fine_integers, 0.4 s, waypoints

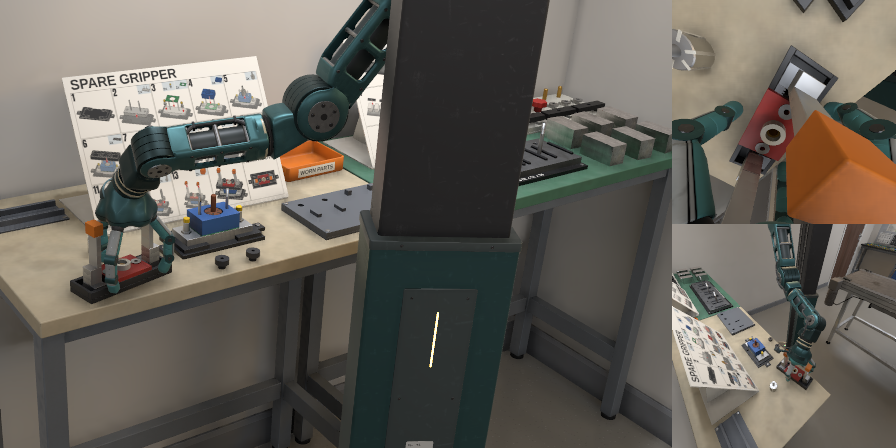R 36 486 32, 0 0 -100, -74 -68 0, 104, tips 0 -62 153, 51 30 152, -51 30 152. Base. Camera -1447 372 821, 90 -14 -42, -12 -99 8
3626,48553,3153,-28752,12615,-50,10351,0,-6169,15252,5135,2965,15244,-5126,2960,15247,0,0,0

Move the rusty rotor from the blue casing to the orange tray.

3574,48439,10242,-28759,12624,-16,9203,0,-5861,15260,5009,2903,15265,-5079,2886,15268,0,0,3
